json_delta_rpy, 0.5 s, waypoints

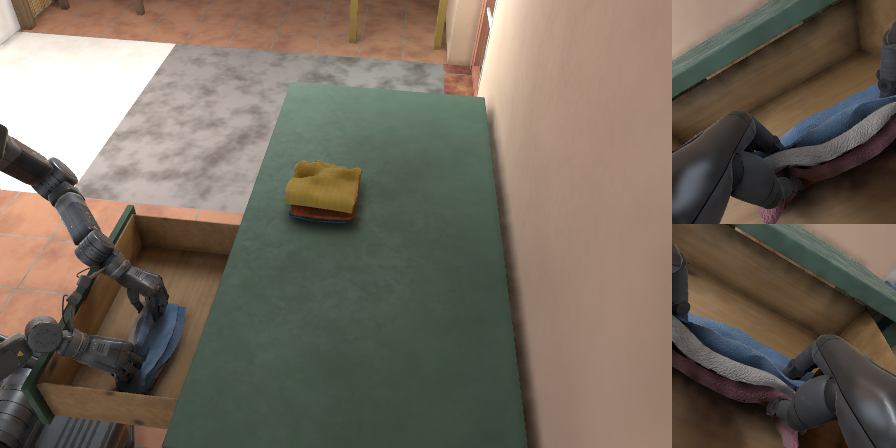R 413 -21 674, 18 21 -96, 98 0 18, 11, tips 15 28 126, 22 54 127, 7 53 125, -13 51 121, -28 49 109. L 413 124 674, 18 -21 -96, -98 0 -18, 11, tips 16 -27 126, 22 -52 126, 5 -52 127, -12 -51 121, -28 -49 109. Base. Camera 967 -752 1878, -7 73 -68, 99 12 2

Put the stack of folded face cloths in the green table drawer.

{"right": {"position": {"x": -4.7, "y": -0.1, "z": -2.4}, "rotation": {"roll": -0.2, "pitch": 2.0, "yaw": -0.4}, "grip": 0.00, "thumb": {"thumb_x": 3.0, "thumb_y": 29.0, "thumb_z": -11.0}, "index": {"index_x": -2.0, "index_y": -5.0, "index_z": -3.0}, "middle": {"middle_x": -2.0, "middle_y": 1.0, "middle_z": -2.0}, "ring": {"ring_x": 0.0, "ring_y": 8.0, "ring_z": 0.0}, "little": {"little_x": -2.0, "little_y": 10.0, "little_z": 2.0}}, "left": {"position": {"x": -4.5, "y": 1.2, "z": -2.7}, "rotation": {"roll": 0.1, "pitch": 1.6, "yaw": 0.0}, "grip": 0.00, "thumb": {"thumb_x": 2.0, "thumb_y": -30.0, "thumb_z": -11.0}, "index": {"index_x": -1.0, "index_y": 7.0, "index_z": -4.0}, "middle": {"middle_x": -1.0, "middle_y": -1.0, "middle_z": -3.0}, "ring": {"ring_x": -1.0, "ring_y": -9.0, "ring_z": 1.0}, "little": {"little_x": -2.0, "little_y": -12.0, "little_z": 2.0}}}
